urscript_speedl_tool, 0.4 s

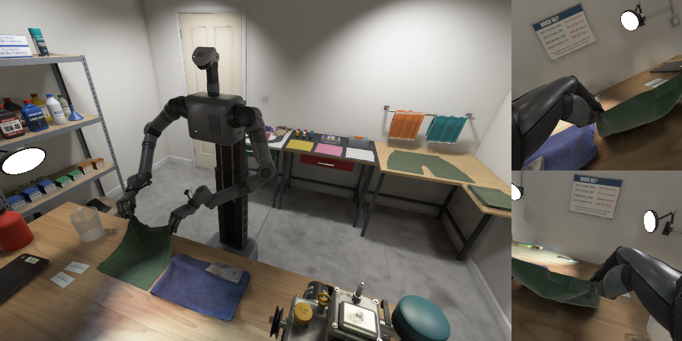R -617 783 902, 32 74 -60, -30 -52 -80, 0, tips 16 42 123, 24 52 125, 6 49 125, -13 48 121. L -385 783 821, -46 81 -37, 29 53 80, 0, tips 14 -42 124, 24 -49 125, 6 -52 125, -13 -48 121. Base. Camera 924, 1 49 87, 100 -2 0

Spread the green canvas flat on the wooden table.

speedl(in_tool([-0.018, -0.073, 0.014, -0.07, 0.00, -0.04]), a=5) # right
rq_move(255) # right
set_thumb([0.000, 0.000, 0.000]) # right
set_index([0.000, 0.000, 0.000]) # right
set_middle([0.000, 0.000, 0.000]) # right
set_ring([0.000, 0.000, 0.000]) # right
speedl(in_tool([-0.004, 0.075, 0.016, 0.07, 0.00, 0.03]), a=5) # left
rq_move(254) # left
set_thumb([0.000, 0.000, 0.000]) # left
set_index([0.000, 0.000, 0.000]) # left
set_middle([0.000, 0.000, 0.000]) # left
set_ring([0.000, 0.000, 0.000]) # left
set_base([0.000, 0.000, 0.000])
